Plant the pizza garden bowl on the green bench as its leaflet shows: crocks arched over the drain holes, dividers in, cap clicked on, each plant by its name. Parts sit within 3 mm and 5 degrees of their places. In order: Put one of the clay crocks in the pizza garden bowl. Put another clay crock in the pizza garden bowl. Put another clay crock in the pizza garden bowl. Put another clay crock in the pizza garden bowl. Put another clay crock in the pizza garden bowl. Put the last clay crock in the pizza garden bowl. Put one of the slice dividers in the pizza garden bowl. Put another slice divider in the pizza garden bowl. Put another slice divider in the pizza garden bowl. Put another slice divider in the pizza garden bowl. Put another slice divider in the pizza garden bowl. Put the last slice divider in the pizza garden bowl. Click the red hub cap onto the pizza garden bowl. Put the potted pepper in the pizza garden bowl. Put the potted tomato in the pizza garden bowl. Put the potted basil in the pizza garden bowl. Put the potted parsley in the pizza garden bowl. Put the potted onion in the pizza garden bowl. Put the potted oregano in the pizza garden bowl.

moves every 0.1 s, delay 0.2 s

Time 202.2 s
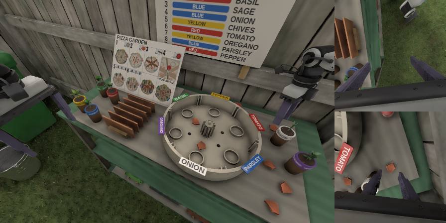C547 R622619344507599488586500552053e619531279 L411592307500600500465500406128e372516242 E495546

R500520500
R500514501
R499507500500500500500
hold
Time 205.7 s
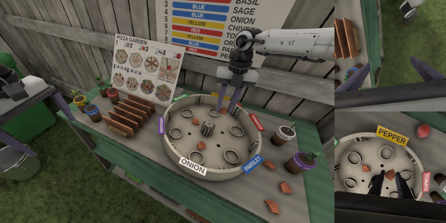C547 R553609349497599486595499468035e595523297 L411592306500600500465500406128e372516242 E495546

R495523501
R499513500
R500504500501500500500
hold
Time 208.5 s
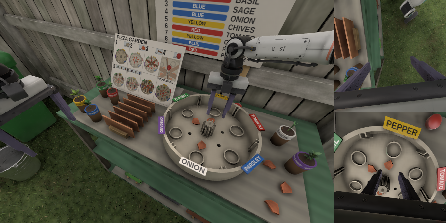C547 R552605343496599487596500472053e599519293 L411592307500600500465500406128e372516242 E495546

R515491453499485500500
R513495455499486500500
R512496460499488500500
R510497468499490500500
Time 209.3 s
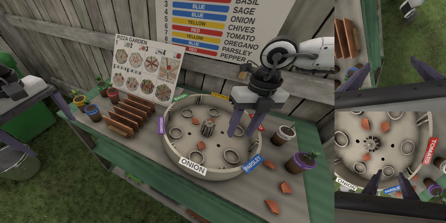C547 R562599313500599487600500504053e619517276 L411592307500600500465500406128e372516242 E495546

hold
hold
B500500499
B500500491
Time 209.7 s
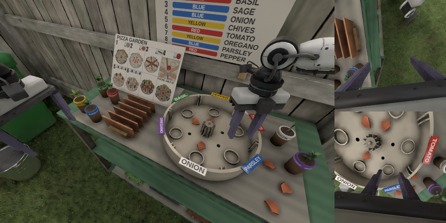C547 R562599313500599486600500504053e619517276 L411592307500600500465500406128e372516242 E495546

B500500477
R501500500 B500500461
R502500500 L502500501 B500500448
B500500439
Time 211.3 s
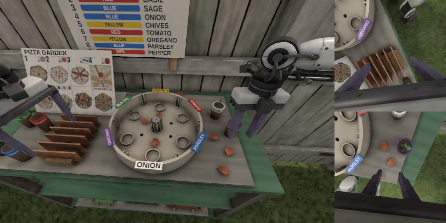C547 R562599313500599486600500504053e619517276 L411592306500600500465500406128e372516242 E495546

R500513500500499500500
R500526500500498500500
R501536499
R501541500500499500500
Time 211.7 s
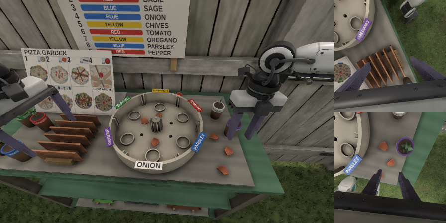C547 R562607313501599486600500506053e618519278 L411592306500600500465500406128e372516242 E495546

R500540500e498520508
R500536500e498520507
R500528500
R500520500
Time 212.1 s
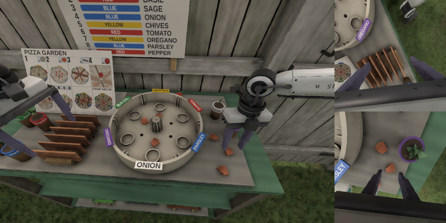C547 R562622313501599485600500507053e617527281 L411592307500600500465500406128e372516242 E495546

R500510500
hold
hold
R500500500500500500460
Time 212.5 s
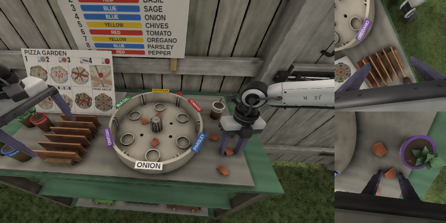C547 R562628313501599486600500506053e616529282 L411592306500600500465500406128e372516242 E495546

R500500500500500500460
R500500500500500500460
R500500500500500500460
R500500500500500500490
R500500500500500500490
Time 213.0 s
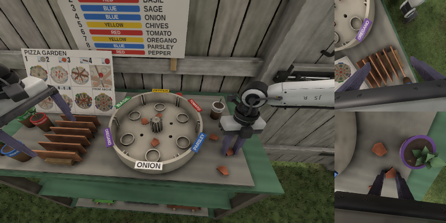C547 R562628313501599486600500506033e616529282 L411592306500600500465500406128e372516242 E495546

R500500500500500500490
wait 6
R500487500
R499472500
R494462501500501500500
R488458502500503500500
R477460504499506500500
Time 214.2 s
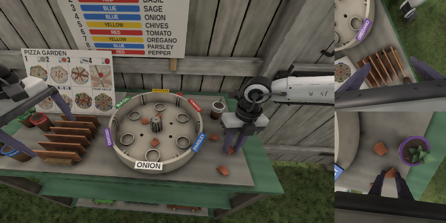C547 R561620313501599487600500506033e618526280 L411592307500600500465500406128e372516242 E495546

R467465506499508500500e479481515
R458473509500509500500e470481521
R454479509500510500500
R452485509500511500500
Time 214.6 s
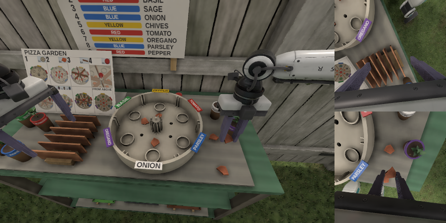C547 R550603315499599486600500496033e609518286 L411592306500600500465500406128e372516242 E495546

R450489510500512501500
R449493510500512501500
R449495510500512500500
R449497510501512500500
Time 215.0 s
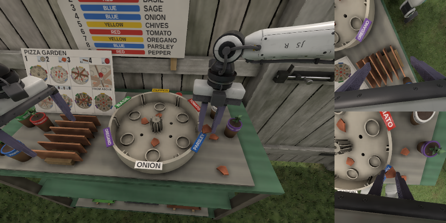C547 R528597319497599486598500479033e593514295 L411592307500600500465500406128e372516242 E495546

R449499510501511501500
R449502510501511501500e456500510
R449504510501512501500
R449508511501512501500
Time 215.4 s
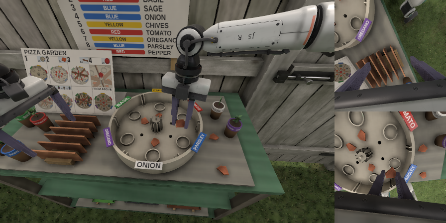C547 R506596323495599486593499463033e573514301 L411592307500600500465500406128e372516242 E495546

R451513510500511501500
R455520510500511500500
R460526509501510500500
R470532506502507501500
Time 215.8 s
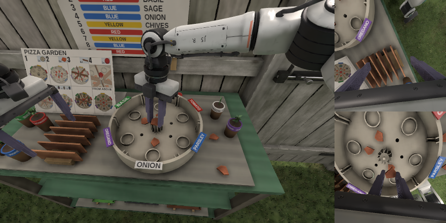C547 R481602327493599487583499445033e552520302 L411592306500600500465500406128e372516242 E495546

R481535505501504501500
R491532503
R497525501501501500500
R500513501
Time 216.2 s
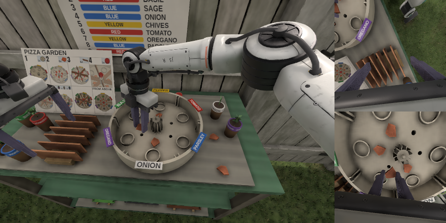C547 R472614329492599488579499439033e541530302 L411592307500600500465500406128e372516242 E495546

R501504501
hold
hold
R500504500500499500500
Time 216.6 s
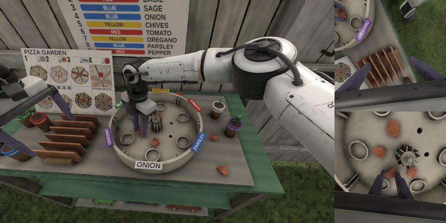C547 R472619329492599489579500439033e541531302 L411592307500600500465500406128e372516242 E495546

R500509499
R500510499500499500500
R500507500
R500504501
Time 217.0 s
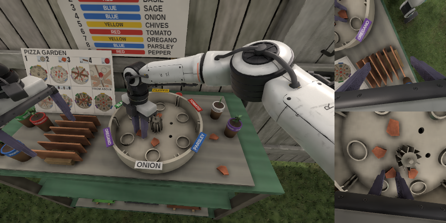C547 R472622329492599489580500440033e540533302 L411592306500600500465500406128e372516242 E495546

hold
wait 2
R500500499500500500517
hold
hold
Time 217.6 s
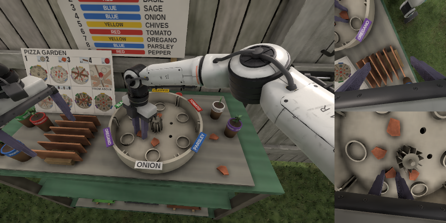C547 R472623329492599489580500440033e540534302 L411592306500600500465500406128e372516242 E495546

hold
hold
hold
R501487500
R503473499500499500500
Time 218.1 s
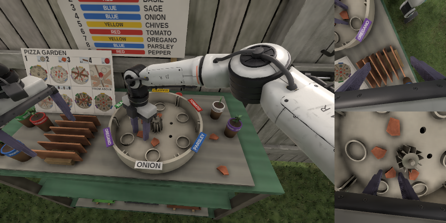C547 R472623329492599489580500440050e540534302 L411592306500600500465500406128e372516242 E495546

R511466495500495500500
R521467490500491500500
R532472486500487500500
R538479483499483500500
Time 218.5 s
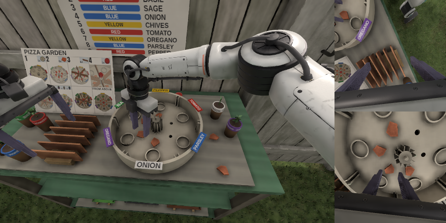C547 R475612327492599489583500444050e548524303 L411592307500600500465500406128e372516242 E495546

R542486481499482500500
R543491481499481499500
R542495481499481499500e537490495
R542497481499482500500e537492493
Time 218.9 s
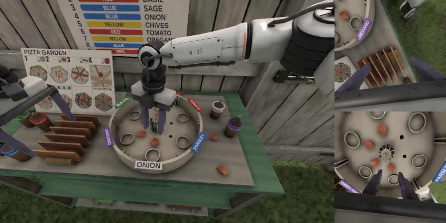C547 R492603320495599488594501466050e566517302 L411592306500600500465500406128e372516242 E495546

R543499481499482500500
R543500481499482499500
R542500482499482499500
R542499482499481499500
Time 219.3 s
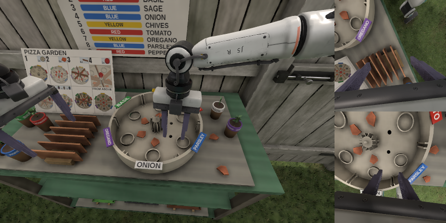C547 R513602311499599487600501496050e583515299 L411592306500600500465500406128e372516242 E495546

R542499481499481499500
R542499481500482499500
R542500482500483499500e535500479
R542500482499483499500e534500477
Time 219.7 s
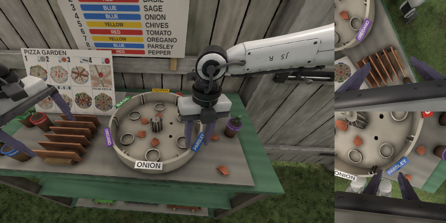C547 R529602304502599487598500521050e599515292 L411592306500600500465500406128e372516242 E495546

R538502483499484500500
R533505486499486499500
R523510490499489499500
R514513494500493499500
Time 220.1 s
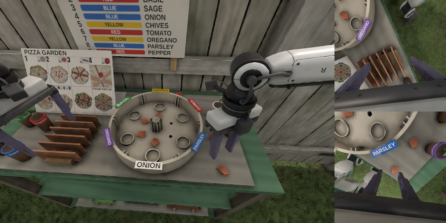C547 R546603297505599488589501545050e613517282 L411592307500600500465500406128e372516242 E495546

R507509497
hold
hold
R500510500
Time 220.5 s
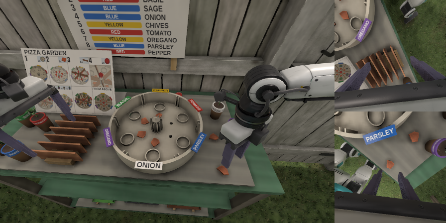C547 R552606295507599489585500553050e616519280 L411592306500600500465500406128e372516242 E495546

R500521500500499500500
R500529501
R499532501
R500530500e496510507
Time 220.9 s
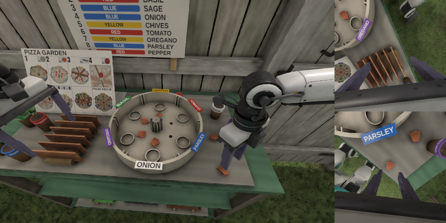C547 R552612295508599488585500553050e615523282 L411592306500600500465500406128e372516242 E495546

R500526500
R500520500
R500514500
R500507500
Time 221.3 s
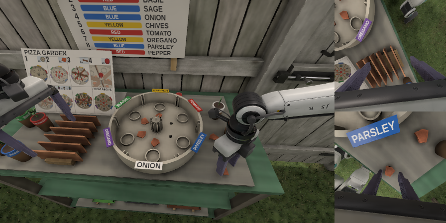C547 R552626295508599488585500553050e613528286 L411592307500600500465500406128e372516242 E495546

hold
hold
hold
R500500500500500500460
R500500500500500500460
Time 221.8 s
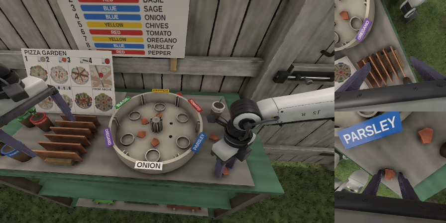C547 R552628295508599489585500553050e612528286 L411592306500600500465500406128e372516242 E495546

R500500500499500500460
hold
hold
R500500500501500500466
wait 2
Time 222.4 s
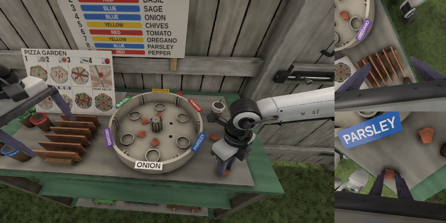C547 R552628295508599488585500553032e612529286 L411592306500600500465500406128e372516242 E495546

hold
hold
R500487500
R499473501
R494463504
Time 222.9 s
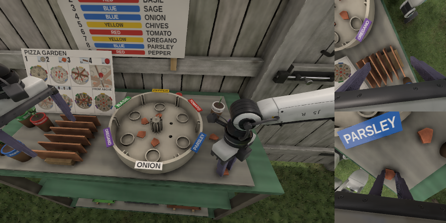C547 R552627295508599488585500553032e613528285 L411592306500600500465500406128e372516242 E495546

R488459509e494479501
R479462515499499500500e481478510
R471468521499498500500
R465477525500498500500
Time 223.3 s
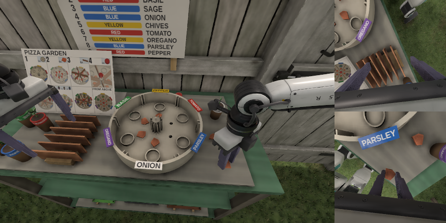C547 R547609299507599489584500554032e610519286 L411592307500600500465500406128e372516242 E495546

R461485528500498500500
R460492529500497500500
R459496530
R459501530501498501500
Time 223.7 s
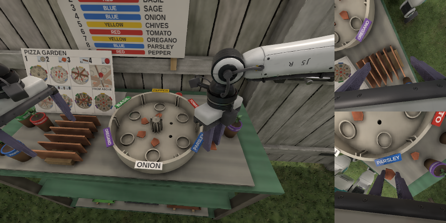C547 R532602309508599488583500556032e593516295 L411592307500600500465500406128e372516242 E495546

R460505530501498501500
R462512528501498500500
R466520525501498500500
R475528520
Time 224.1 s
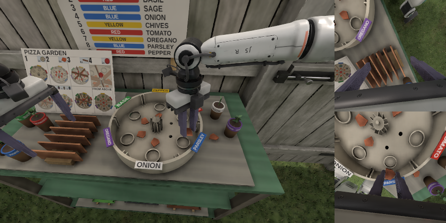C547 R512603323509599487581500559032e573520302 L411592306500600500465500406128e372516242 E495546

R484533514502499501500
R493531507
R498524503
R500513501
